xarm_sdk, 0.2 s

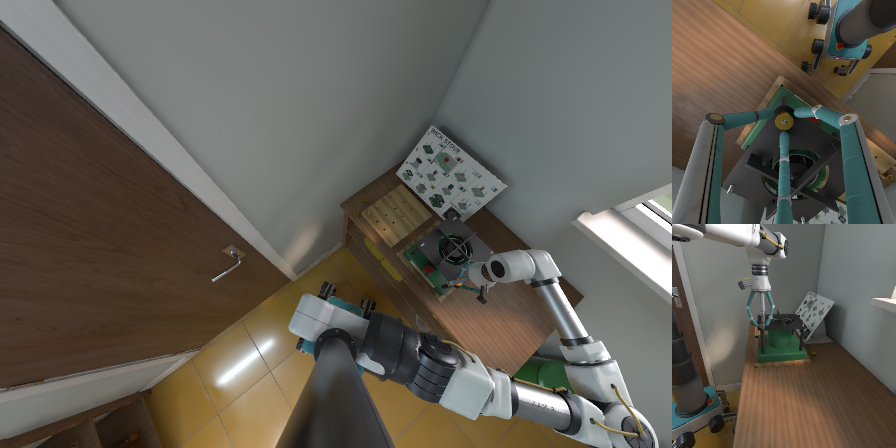R 336 -363 198, 0 0 -100, 42 91 0, 37, tips 0 -25 199, 22 12 200, -21 13 199. Base. Camera 31 11 1137, 34 15 -93, 39 -92 -1
arm.set_servo_cartesian([335.9, -362.7, 198.2, 179.8, 0.0, 155.4])
arm.set_gripper_position(180)
arm.move_thumb(0.0, -24.5, 199.4)
arm.move_index(22.0, 12.0, 199.7)
arm.move_middle(-21.3, 13.4, 199.4)
base.move(0.0, 0.0, 0.0)

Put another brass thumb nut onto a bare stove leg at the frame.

arm.set_servo_cartesian([336.3, -363.4, 214.9, 179.7, 0.0, 155.4])
arm.set_gripper_position(182)
arm.move_thumb(0.0, -25.5, 199.4)
arm.move_index(21.8, 12.1, 199.9)
arm.move_middle(-21.7, 13.3, 199.6)
